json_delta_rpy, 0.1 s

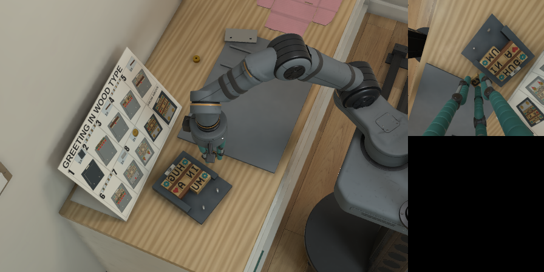R 517 168 100, -1 0 -100, 35 94 0, 27. Base. Camera 142 825 1644, 24 -40 -88, -91 -41 -6

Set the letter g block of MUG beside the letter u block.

{"arm": {"position": {"x": 0.8, "y": 17.1, "z": -2.2}, "rotation": {"roll": -0.1, "pitch": 0.3, "yaw": -12.0}, "grip": 0.16}}
